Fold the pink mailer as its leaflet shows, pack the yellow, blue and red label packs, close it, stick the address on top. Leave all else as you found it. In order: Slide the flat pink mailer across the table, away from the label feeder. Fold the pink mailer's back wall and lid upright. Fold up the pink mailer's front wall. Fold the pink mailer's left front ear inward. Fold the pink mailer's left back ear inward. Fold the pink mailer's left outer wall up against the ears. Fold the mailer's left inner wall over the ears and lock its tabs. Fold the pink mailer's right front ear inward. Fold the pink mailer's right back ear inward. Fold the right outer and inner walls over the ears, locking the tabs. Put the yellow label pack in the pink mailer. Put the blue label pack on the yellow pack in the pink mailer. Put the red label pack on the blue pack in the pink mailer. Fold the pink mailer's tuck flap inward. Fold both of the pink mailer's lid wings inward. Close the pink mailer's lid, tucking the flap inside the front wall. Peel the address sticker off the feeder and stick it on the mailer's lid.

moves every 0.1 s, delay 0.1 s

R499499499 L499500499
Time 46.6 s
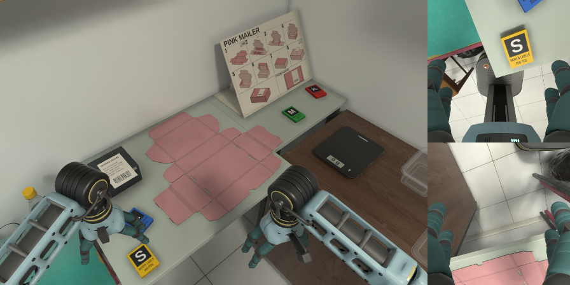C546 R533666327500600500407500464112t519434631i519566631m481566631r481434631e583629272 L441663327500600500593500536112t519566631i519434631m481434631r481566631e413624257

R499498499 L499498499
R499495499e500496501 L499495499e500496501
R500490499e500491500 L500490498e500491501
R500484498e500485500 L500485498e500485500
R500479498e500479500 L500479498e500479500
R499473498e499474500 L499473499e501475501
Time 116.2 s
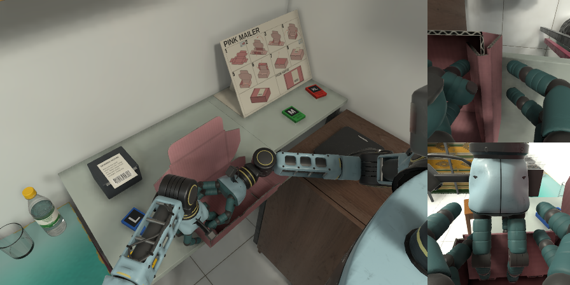C546 R490672352424518437436499577082t519451631i519549631m481551631r481476631e608659377 L486690348514599510427517434041t518519630i519462631m481458631r481520630e460632269

R508493503r500478500 L503500502501502501500m500510500
R505496502r500483499 L503500502501502501500m500509500
L502500501501502501500i500501500m500508499
Li500502500
L501500500i500505500m500506499
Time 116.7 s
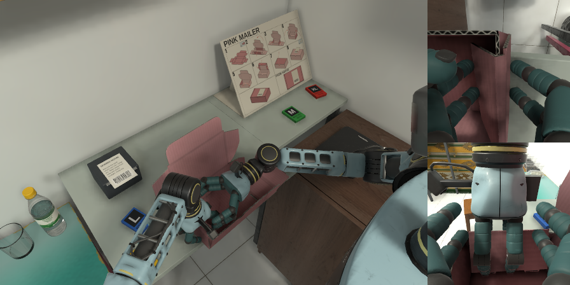C546 R492669353424518438436498577082t519451631i519549631m481550631r481452631e610658378 L488689349513599511425517436039t518520631i519465631m481470631r481521631e460631270

Li500512500m500501500
Li500512500m500499500
Lt500498500i500506500m500503500r500496499
Lt500490496i500512497m500516496r500483494
Lt500482493i500522492m500527491r500472488
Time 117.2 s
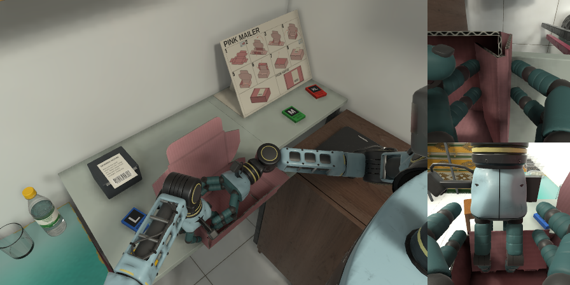C546 R492669353424518438436498577082t519451631i519549631m481550631r481451631e610658378 L488689349513599511425517436032t518520631i519472632m481471631r481522631e460631270

Lt500482492i500525490m500527490r500472487
L501500499t500489496i500521493m500521493r500479491
Lt500492497i500517494m500518494r500484493
Lt500494499i500514496m500515496r500486495
L501500499t500495498i500512496m500513496r500488495
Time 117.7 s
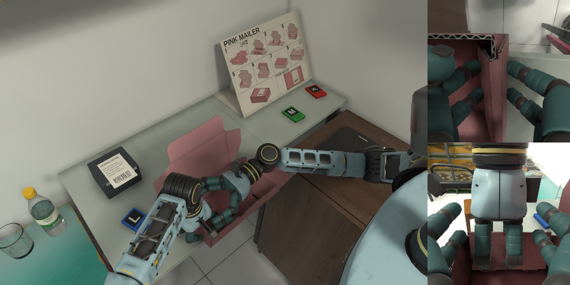C546 R492669353424518438436498577082t519451631i519549631m481550631r481451631e610658378 L488689349513599511425517436024t518515629i519475630m481476630r481516630e460632270

Lt500496499i500511497m500512497r500489496
Lt500496499i500509498m500510498r500491497
Lt500497499i500508498m500509498
Lr500492497
Lt500490496i500518494m500520493r500482492
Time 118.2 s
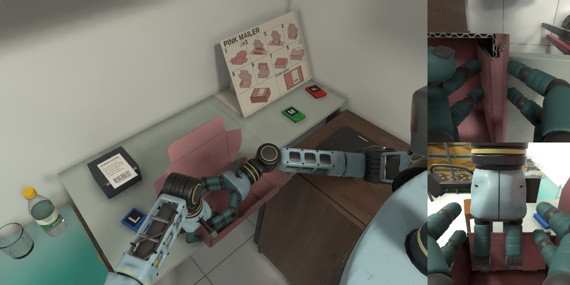C546 R492669353424518438436498577082t519451631i519549631m481550631r481451631e610658378 L488689349513599511425517436026t518516630i519474631m481475631r481516630e460632270

Lt500482492i500530487m500531486r500471484
Lt500482491i500532486m500533485r500469483
Lt500483492
Lm500531485r500471484
hold
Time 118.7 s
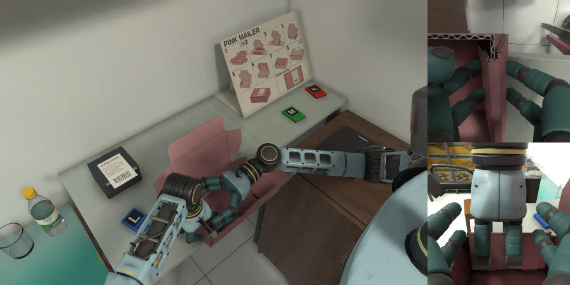C546 R492669353424518438436498577082t519451631i519549631m481550631r481451631e610658378 L488690349513599511425517436021t518513628i519476630m481478630r481515629e460632270

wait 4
R519499517501499500500t500511500i500487500m500489500r500513500
R538498535501499499500
R554497550502499498500t500511499i500487500m500489499r500512500
R561496555502499498500t500511500i500488500m500489500r500512500e542475510
R562496557502498498500t500512500i500488500m500488500r500512500e540472510
R562496558502498498500t500512500i500488500m500488500r500512500
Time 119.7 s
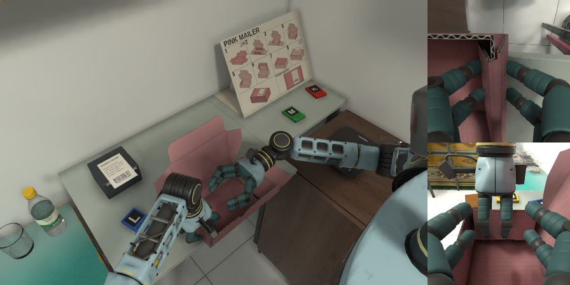C546 R507669368425521437436497577051t519466631i519534631m481536631r481466631e624651381 L488690349513599511425517436021t518513628i519476630m481478630r481514629e460632270

R561496559502498498500t500505500i500495500m500489500r500505500
R559496560503498497500t500505500i500495500m500495500r500505500
R549499565505499495500t500501500i500499500r500501500
R537503571508499493500t500505499i500493499m500495499r500507499
R521507577512500491500t500501500i500499500m500499500r500501500 Lt500485493i500531485m500532484
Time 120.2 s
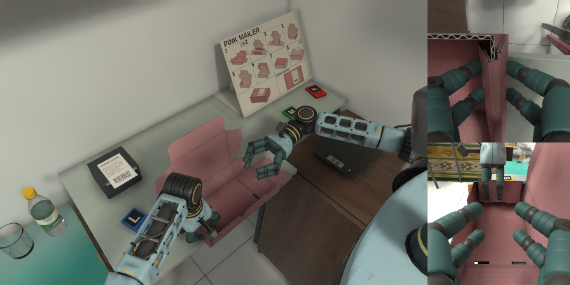C546 R527668389427525437434497575033t519476631i519525631m481525631r481475631e632643383 L488689350513599511425517436021t518513628i519476630m481478630r481514629e460632270

R507512576515500489500t500505499i500494499m500493499r500506499
R490518555515500489500t500499500i500501500m500499500r500499500
R475524528513501489500t500499500
R465528498510501491500m500502500
R460529477507501494500e480509499
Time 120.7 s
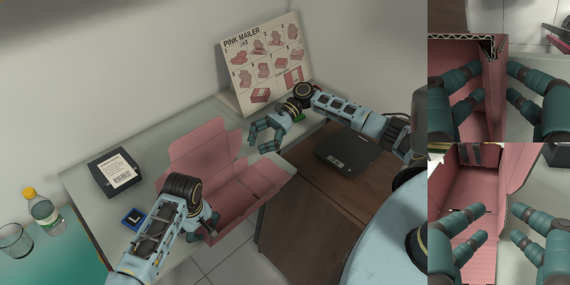C546 R529674414431543442433493574028t519478631i519522631m481521631r481478631e619641390 L488690350513599511425517436021t518514629i519476630m481478630r481514629e460632270

R461526465506501496500
R464523461
R468520462504501498500
R472518465
R479518472
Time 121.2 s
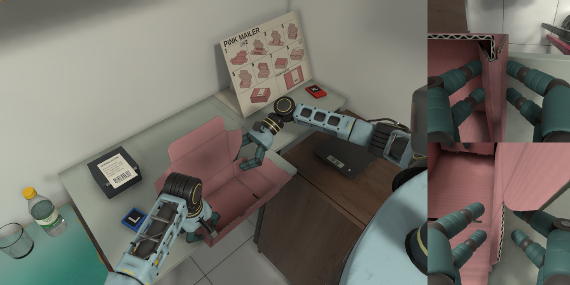C546 R515685404434552446433491574030t519477631i519523631m481523631r481477631e613645389 L488690350513599511425517436021t518513629i519476630m481478630r481514629e461632270

R487518481
R494519488501500500500
R497518494
R499518496
Rr500497502
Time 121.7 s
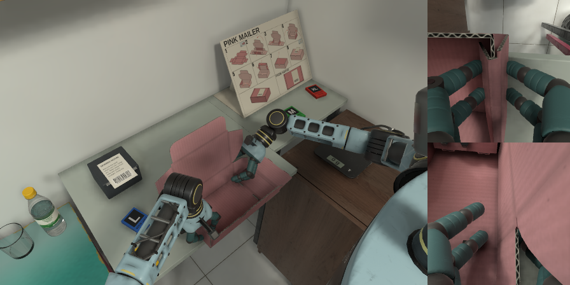C546 R510690397434553447433491574030t519477631i519523631m481523631r481480629e611648387 L488689349512599511425517436021t518513629i519476630m481478630r481514629e461631270

Rr500495504
Rr500493505 Lt500486494r500472485
Rr500492506
Rr500491506
Rr500490506 L499499500499500499500t500489496i500524490m500525489r500478490
Rr500489506 L500497497497495501500t500496499i500508498m500509498r500492498
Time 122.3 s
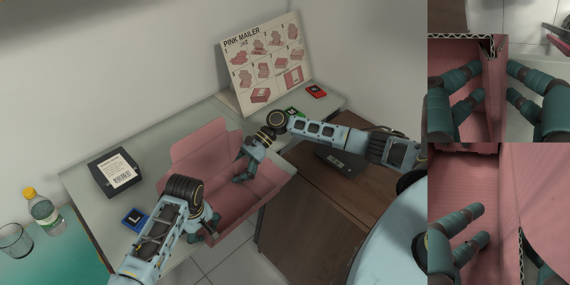C546 R511690396434553446433492574030t519477631i519523631m481523631r481481628e610648387 L489690349512599511425517436021t518514629i519476630m481478630r481515629e461632270

R497517499r500488506 L501495493495490504500t500501500i500499500m500499500r500501500
Rr500488506 L503494491494484505500t500503500i500497500m500497500r500503500
Rr500487506 L504494491493480506500t500505500i500496500m500497500r500505500
R497517498503500501500r500486506 L506496492493478505500t500513501i500491500m500494500r500513501
R497516498504500502500r500485506 L507498495494477504500m500494500r500512501
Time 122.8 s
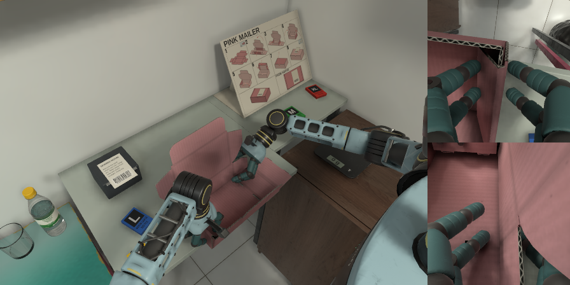C546 R511690396434553446433492574030t519477631i519523631m481523631r481482630e610648387 L490688346506600507436509424030t518518629i519472630m481470631r481518630e461631271

R497516498505500504500r500484506 L507498496494477503500t500509502i500497501m500495500r500510501
R497515497506500505500r500483505 L507498497494477502500i500502501
R497515497507500506500r500482505 L507498498494477502500t500502501
R497514496508500506500r500482505 L506498500494476502500t500501500
R497514496508500506500r500481505 L505498501494476502500m500502500r500501500
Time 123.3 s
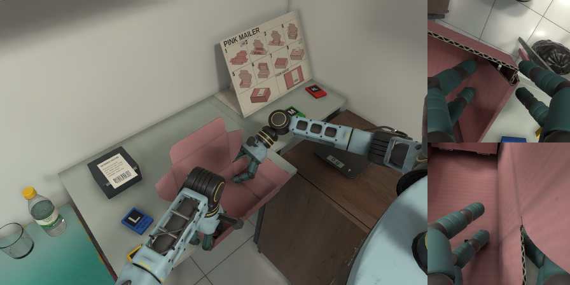C546 R511689396432553449434486573030t519477631i519523631m481523631r481481631e612648386 L494686344500600500462500407044t518529631i519469631m481462631r481529631e462632274

R498514496508500506500r500480504 L504498502494476501500m500503500
R497514496508500507500i500499500 L503499503494477501500m500504500
R497514496508500506500r500479504 L501499505494477501500m500505500e506498512
Rr500478504 L497499508495479501500m500506500
R496514497505501503500r500477504 L493500511496481500500t500497499i500505499m500505499r500496499
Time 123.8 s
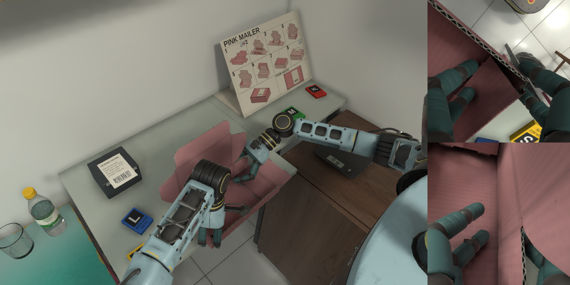C546 R512689396428551453435475572031t519477631i519524631m481523631r481480631e616649385 L496685345500600492493492401044t518530631i519470631m481463631r481530631e465633279

Ri500498500 L491500511499483500500t500501500i500500499m500509500r500501500
R496515498r500476504 L491500510501484500500i500499500m500509500r500501500
Ri500497500r500475503 L494500508503484500500i500498500m500509499
Rr500474503 L496500506504484501500m500508499
L497500504505484501500t500497500m500508499
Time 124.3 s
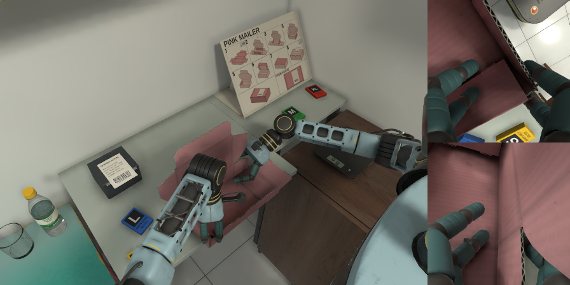C546 R512689396427551454436473572031t519477631i519524631m481523631r481480631e617649385 L495685348502600491515491402047t518533631i519470631m481468631r481531631e467632282

Ri500497500r500473503 L497500503506485501500t501495499r500498500
Ri500497500r500472503 L497500502506488501500t501493499m500508499
Ri500497500 Lm500509499r500496500
Rr500471503 Lt500490499r500495500
Lt500489499m500510499
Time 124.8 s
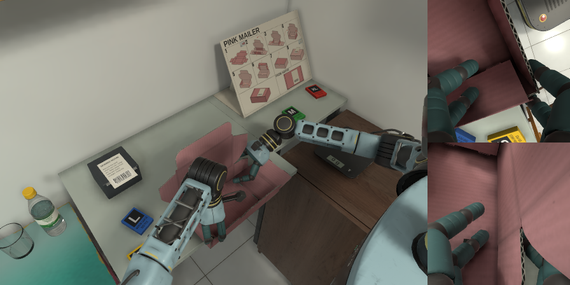C546 R511689396427551455436472572030t519477631i519523632m481523631r481480631e617649384 L495685348501600498527498404050t519536631i519470631m481467632r481533631e466633279

Ri500497499r500470503 Lt500488499m500511498r500494500
Rr500469503 Lt499487498
L496502503500496500500t499487498m500512498r500493499
R497515498r500468502 L496502503499499500500t499486498m500513498
L497503503499502501500t500485498r500492499
Rr500467502 L497503503499505501500t500484497m500514497
Rr500467502 L497503503499507501500m500515497r500492499
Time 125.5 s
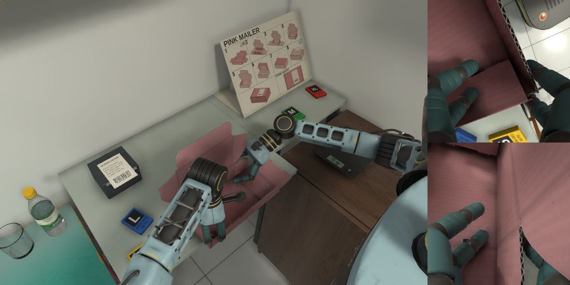C546 R511689396426551455437472572030t519477631i519523631m481523631r481480631e617649385 L495685348501600498524498403048t519534632i519470631m481467632r481532631e466633279

Ri500498499 L497503504499507500500t499484497m500515497
Rr500466501 L496503505499507500500r500492499
L494503507499505500500
Rr500465501 L493502508t499486497
L493502508
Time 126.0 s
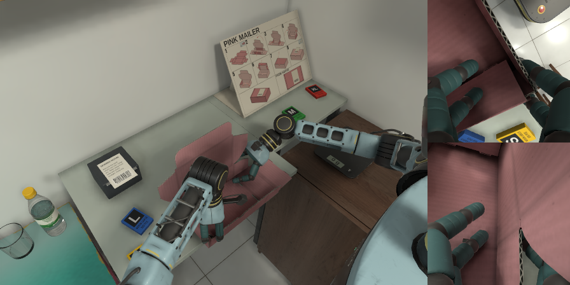C546 R511689396426550455437472572030t519477631i519523631m481523631r481479630e617649384 L494685348500600496514496401044t519530631i519470631m481473630r481531631e466633280

R498515498501499499500 Lm500509498
L497502506501500499500m500508499r500492499
hold
Lm500507499
hold
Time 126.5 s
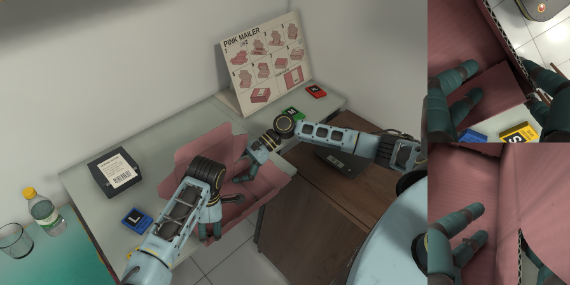C546 R511689396426551455436472572030t519477631i519523631m481523631r481479630e617649385 L494685348500600496513496401044t519530631i519470631m481473631r481531631e466632280

Rr500465501 Lm500506499
Lt499486497m500505499r500491499
Rr500464501 Lt501500500i500490500m500491500r500501500
Lt501500500i500486500m500486501r500501500
Lt500499500i500486500m500486501
Li500488500m500486500r499497500
L499502503500500500500i500491500m500486499r499495500
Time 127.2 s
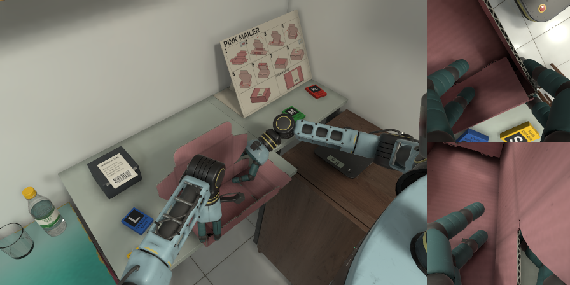C546 R511689396427550455436472572030t519477631i519523631m481523631r481478630e617649385 L493685349500600496513496401059t519533631i519458631m481461631r481534631e466632280

Lm500486498r499495500
Lm500486498r499495500
hold
Rr500465502
hold
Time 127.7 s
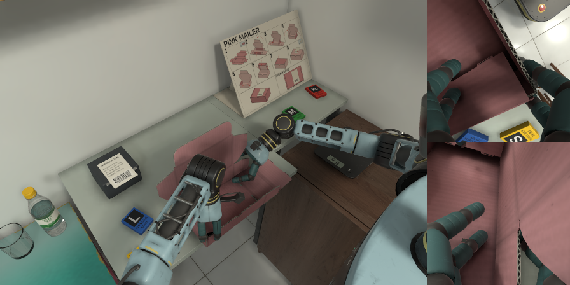C546 R511689396427550455436472572030t519477631i519523631m481523631r481478630e617649385 L493685349500600496513496401066t519533631i519451631m481444629r481534631e466632281

R499515497i500498500r500466502
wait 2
L498502504
L496502505
L495502506
L495502507
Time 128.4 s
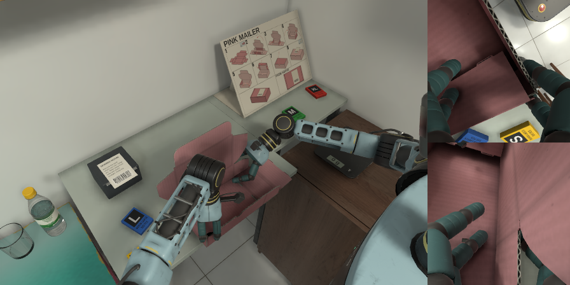C546 R511689396427551455436472572030t519477631i519523631m481523631r481479630e617649385 L493685349500600496513496401066t519533631i519451631m481442629r481534632e466632281

L495502506
hold
hold
hold
Li500508500m500508502
Li500514501m500514502
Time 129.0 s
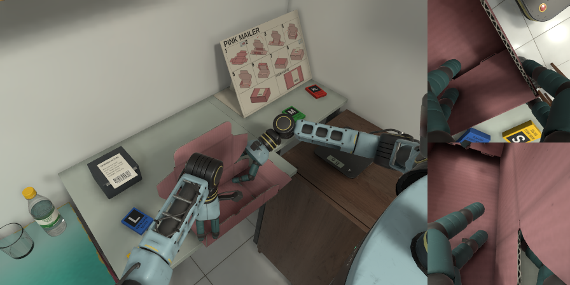C546 R511689396427550455436472572030t519477631i519523631m481523631r481479630e617649385 L492685350500600496513496401066t519533631i519451631m481442629r481534632e466632281

Li500514501
Rr500467502 Li500513500m500507501
Li500512500m499499500
Li500512500m499495500r501496500
Li500511500m499494499r501497500
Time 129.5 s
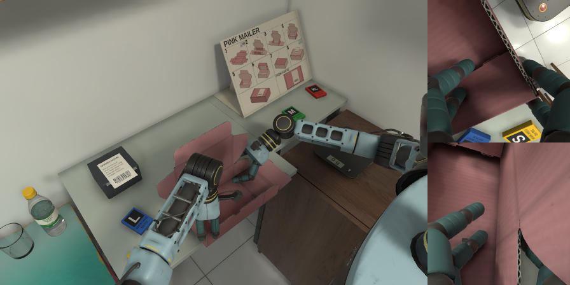C546 R511689396427550455436472572030t519477631i519523631m481523631r481479630e617649385 L492685350500600496513496401050t519533631i519467632m481451631r481534632e466632281

Li500510499m498495499r501497500
hold
hold
hold
L498503503497499499500
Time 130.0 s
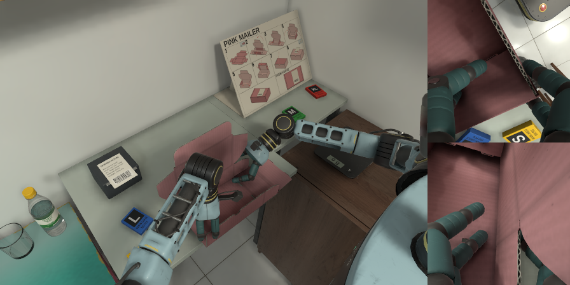C546 R511689396427550455436472572030t519477631i519523631m481523631r481479630e617649385 L492685350500600496513496401037t519533631i519480631m481446630r481535632e466632281

L497504503494498499500
L497505504492497498500
L497505503492495498500
L497504503494494498500
L497504502495493499500
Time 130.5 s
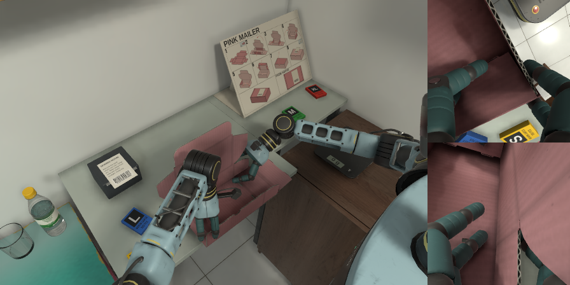C546 R511689396426550455436472572030t519477631i519523631m481523631r481479630e617649385 L492686350502599489516489402037t519534631i519480631m481445630r481534632e468632284

L496503502497492499500
L497503502497492499500
Rr500468502 L497503502
Ri500499499 L498503502499496500500
hold
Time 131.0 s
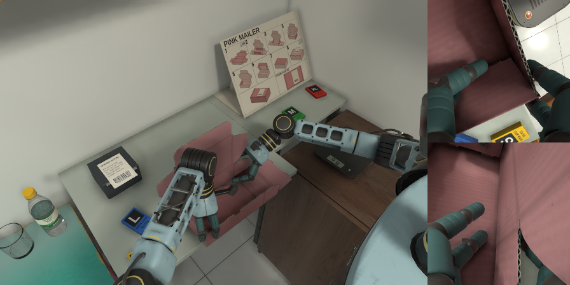C546 R511689396427550455436472572030t519477631i519523631m481523631r481479630e617649385 L491686350505599484525483405038t519534631i519480631m481445630r481533632e469632286

hold
Ri500498500r500468503
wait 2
Lt500500499i500487500m500516501r500500499
Ri500498500
hold
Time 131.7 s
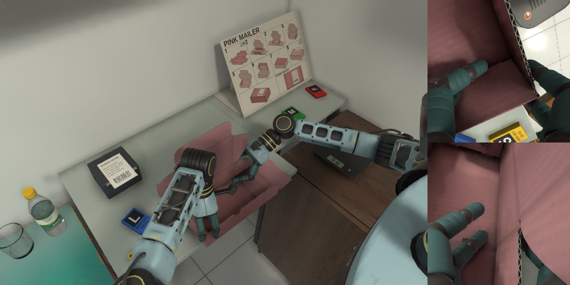C546 R511689396427551455436472572030t519477631i519523631m481523631r481479630e617649385 L491686350505598483527483405040t519535631i519479631m481446630r481533632e470632286

Lt499500500m500514501
Li500502500m500502501
Lt500492500i500513498m500510500r500489499
Lt500485498i500523494m500519498r500478495
Lt500478495i500530489m500531494r500469491
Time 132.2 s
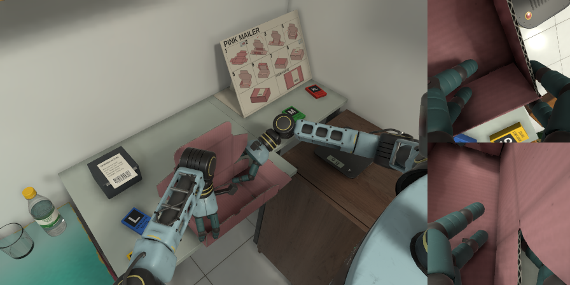C546 R511689396427551455436472572030t519477631i519523631m481523631r481479630e617649385 L491686350505599484527483405045t518535631i519474631m481460631r481533631e469632286

Lt500483496i500519493m500523496r500475493
Lt500486497i500508498m500512497r500480495
L499501506t500491499i500495504m500503499r500488497
Rr500467502 Lt500494500i500490506m500499500r500491499
Rr500466502 Lt500496500i500489505m500497500r500494499
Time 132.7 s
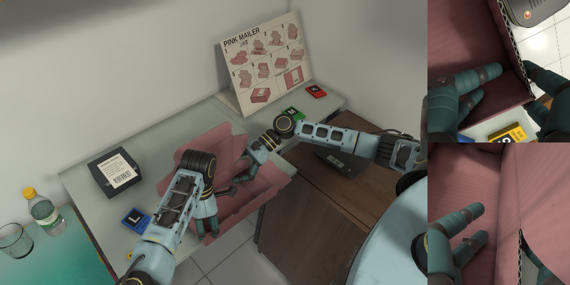C546 R511689396427551455436472572031t519477631i519524631m481523631r481479630e617649385 L491686349505598483526483405018t519529630i519495624m481473630r481525630e469632285

Ri500497499 Lt500497500i500491503m500496501r500495500
Lt500497500i500493502m500494501r500496500
L499501505501499500500t500497500i500494502m500494501r500497500
Lt500497500m500494501r500497500
L500502504i500496501
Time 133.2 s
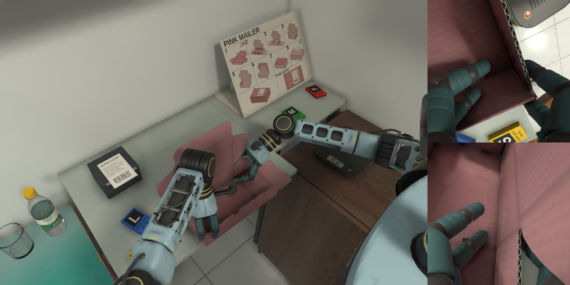C546 R511689396427551455436472572030t519477631i519524631m481523631r481479630e617649385 L491686350505598483526483405033t519531631i519482630m481469631r481528631e469632286

Lm500496500r500497499
Lt500497500
Rr500466502
Ri500497500 Li500499500m500498500r500497500
Rr500465502
